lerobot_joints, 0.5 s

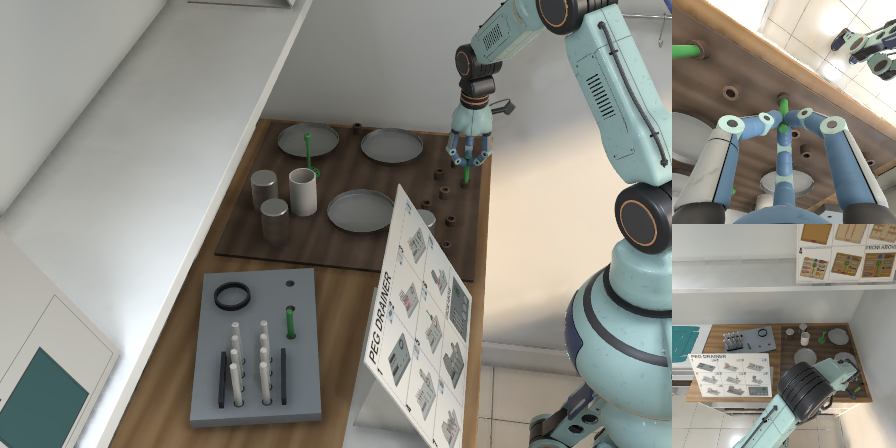R joints 52 35 101 6 40 -147, 308 -407 83, 1 -1 -100, 0 100 -1, 5, tips 0 -11 144, 8 5 144, -9 6 144. Torso joints 310. Base. Camera 328 1128 1148, 14 -76 -64, -99 -17 -2
{"j1.pos": 52.1, "j2.pos": 34.6, "j3.pos": 101.2, "j4.pos": 6.1, "j5.pos": 40.4, "j6.pos": -146.8, "grip.pos": 4, "thumb_x.pos": 0.0, "thumb_y.pos": -10.8, "thumb_z.pos": 144.1, "index_x.pos": 8.4, "index_y.pos": 4.6, "index_z.pos": 143.6, "middle_x.pos": -9.5, "middle_y.pos": 5.9, "middle_z.pos": 143.8, "t1.pos": 309.7, "forward.pos": 0.0, "left.pos": 0.0, "turn_left.pos": 0.0}

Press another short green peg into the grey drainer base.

{"j1.pos": 51.7, "j2.pos": 31.7, "j3.pos": 100.9, "j4.pos": 5.7, "j5.pos": 43.5, "j6.pos": -146.5, "grip.pos": 15, "thumb_x.pos": 0.0, "thumb_y.pos": 12.1, "thumb_z.pos": 129.2, "index_x.pos": -19.4, "index_y.pos": -11.3, "index_z.pos": 119.8, "middle_x.pos": 19.4, "middle_y.pos": -11.1, "middle_z.pos": 118.8, "t1.pos": 309.8, "forward.pos": 0.0, "left.pos": -0.1, "turn_left.pos": 0.0}
